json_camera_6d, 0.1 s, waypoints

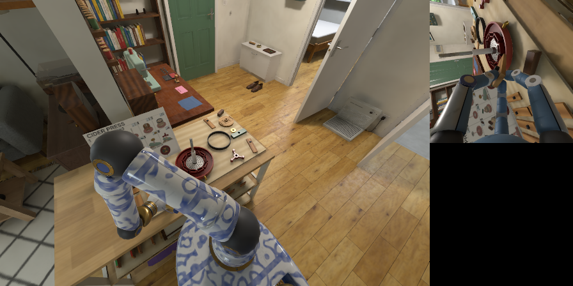R -197 211 755, 32 -24 92, -60 70 39, 10, tips 0 -14 147, 11 7 146, -10 7 146. Base. Camera 853, 0 -66 -75
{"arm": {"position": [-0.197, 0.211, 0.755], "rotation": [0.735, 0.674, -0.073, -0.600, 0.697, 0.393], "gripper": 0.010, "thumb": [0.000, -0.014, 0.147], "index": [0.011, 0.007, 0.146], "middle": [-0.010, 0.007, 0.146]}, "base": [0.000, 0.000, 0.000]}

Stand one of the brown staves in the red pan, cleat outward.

{"arm": {"position": [-0.188, 0.188, 0.755], "rotation": [0.423, 0.906, -0.020, -0.859, 0.408, 0.308], "gripper": 0.000, "thumb": [0.000, 0.000, 0.140], "index": [0.006, -0.002, 0.142], "middle": [-0.005, -0.001, 0.142]}, "base": [0.000, 0.000, 0.000]}
